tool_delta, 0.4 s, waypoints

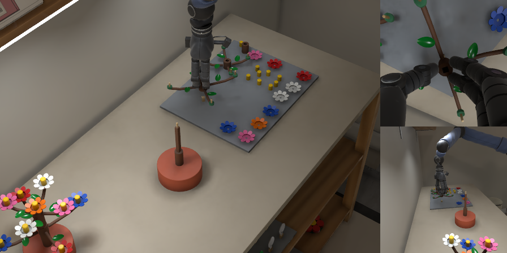R 2 1289 1490, 0 100 -2, -14 -2 -99, 16, tips 0 -20 177, 15 18 179, -15 19 178. Base. Camera 1390, -2 71 70, 100 3 0

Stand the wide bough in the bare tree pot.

R485604392500501468485t500506498i500494498m500497499 B500500500
